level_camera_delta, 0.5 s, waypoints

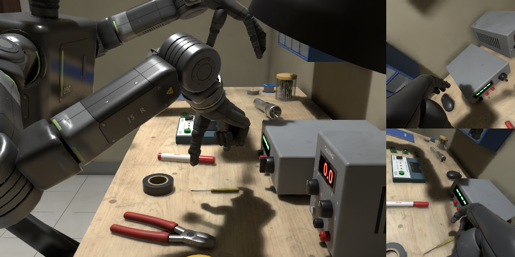R 35 272 642, -13 98 14, 73 0 68, 49, tips 15 2 124, 15 88 123, 6 44 75, -10 40 67, -21 39 60. L 88 111 833, 0 100 0, -99 0 15, 96, tips 15 12 123, 21 -106 124, 4 -106 125, -13 -107 122, -28 -104 102. Camera 1178, 0 33 94, 100 1 0

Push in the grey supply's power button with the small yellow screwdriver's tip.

R526544499500500500472t500519483i501482485m500499501r500500500l500500500
